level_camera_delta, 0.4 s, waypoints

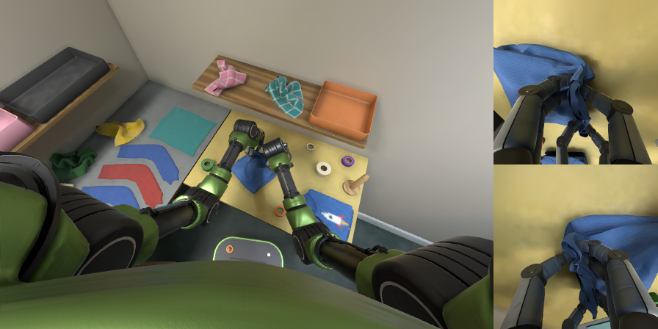R 132 842 428, -11 99 -1, -70 -8 -71, 0, tips 0 -8 143, 12 8 145, -12 7 145. L 39 829 488, -2 99 -12, 71 10 70, 1, tips 0 8 141, 12 -11 144, -12 -9 144. Base. Camera 876, 0 89 46, 100 0 0

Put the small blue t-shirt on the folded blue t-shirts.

R505499505501501501527t500487502i500512501m500513502 L500500500500500500499t500486493i500513495m500511495 B500500500
